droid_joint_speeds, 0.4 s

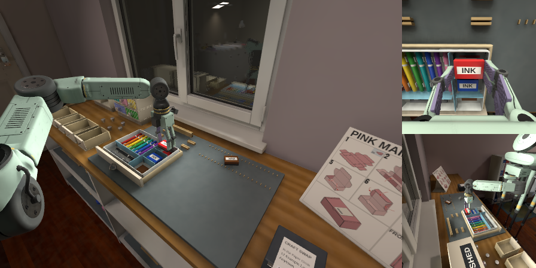R joints -62 106 93 99 74 85 -36, 727 108 93, -1 0 -100, 0 -100 0, 62. Torso joints 584. Base. Camera 290 -427 563, 67 51 -54, 61 -79 0

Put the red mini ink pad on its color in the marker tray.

[0.00, -0.08, 0.09, 0.03, 0.09, -0.09, -0.02, 0.52, 0.000, 0.000, 0.000, 0.000]
